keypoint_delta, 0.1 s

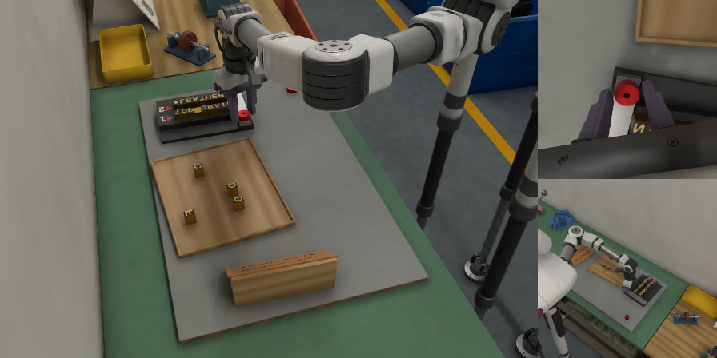R -79 722 990, 0 100 1, -80 0 -60, 36. Base. Camera 772, -2 68 73, 100 3 0

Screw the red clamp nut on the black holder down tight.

R500500500483500515517500485
